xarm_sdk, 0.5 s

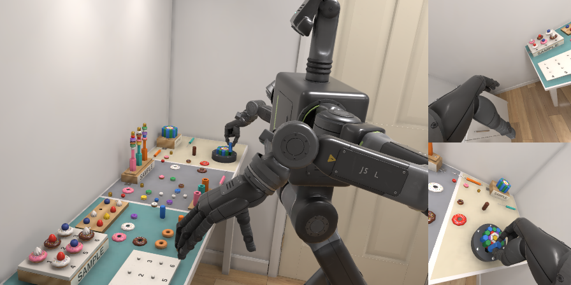R 94 -712 887, 2 0 -100, 69 -72 1, 4, tips 15 34 124, 16 60 125, 7 45 63, -10 43 56, -22 41 51. L 276 439 1113, 0 0 -100, -100 0 0, 96, tips 15 12 123, 21 -106 124, 4 -106 125, -13 -107 122, -28 -104 102. Base. Camera 353 1010 1503, -10 -94 -33, -99 8 7
right.set_servo_cartesian([93.9, -711.7, 887.4, 179.2, -1.0, 44.0])
right.set_gripper_position(34)
right.move_thumb(15.1, 33.9, 123.9)
right.move_index(15.5, 60.4, 125.3)
right.move_middle(7.0, 45.2, 62.9)
right.move_ring(-10.0, 43.0, 55.8)
right.move_little(-21.9, 41.5, 50.8)
left.set_servo_cartesian([275.7, 438.8, 1112.8, -180.0, 0.1, -90.0])
left.set_gripper_position(850)
left.move_thumb(15.0, 12.0, 123.1)
left.move_index(21.1, -105.7, 124.2)
left.move_middle(4.0, -106.2, 125.3)
left.move_ring(-12.5, -106.9, 121.5)
left.move_little(-28.1, -104.4, 102.2)
base.move(0.0, 0.0, 0.0)

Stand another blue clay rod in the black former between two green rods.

right.set_servo_cartesian([95.4, -712.7, 867.7, 179.2, -1.0, 43.9])
right.set_gripper_position(0)
right.move_thumb(16.0, 42.5, 121.4)
right.move_index(16.9, 52.6, 122.5)
right.move_middle(6.9, 45.2, 62.9)
right.move_ring(-10.1, 43.3, 55.7)
right.move_little(-21.3, 41.0, 51.2)
left.set_servo_cartesian([275.8, 438.9, 1112.8, -180.0, 0.0, -90.0])
